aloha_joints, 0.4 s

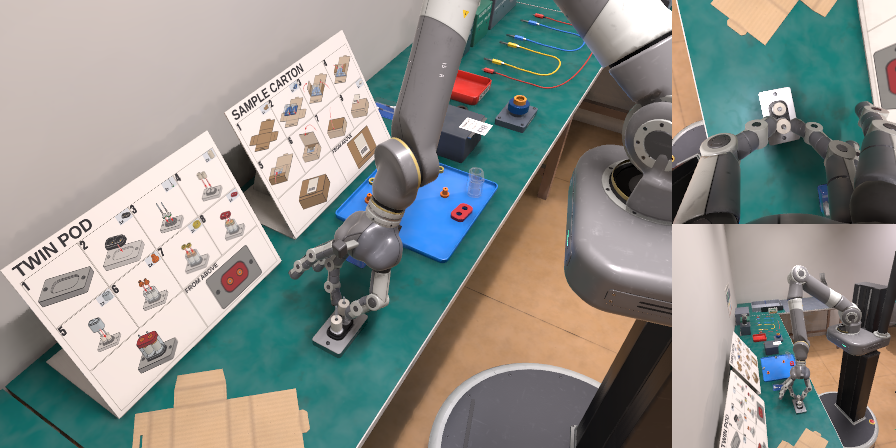R joints 33 49 38 134 40 -14 -13, 485 116 75, 25 32 -91, 87 -49 7, 15, tips 0 -21 176, 30 100 174, 0 17 178, -30 101 173. Torso joints 818. Camera 289 750 880, 23 -69 -68, -95 -31 -1
[0.576, 0.864, 0.669, 2.347, 0.694, -0.245, -0.231, 0.10, 0.000, -0.021, 0.176, 0.030, 0.100, 0.174, 0.000, 0.017, 0.178, -0.030, 0.101, 0.173, 0.818]

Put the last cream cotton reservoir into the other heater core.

[0.583, 0.913, 0.669, 2.335, 0.687, -0.284, -0.232, 0.00, 0.000, -0.015, 0.174, 0.030, 0.100, 0.174, 0.000, 0.008, 0.175, -0.030, 0.101, 0.173, 0.816]
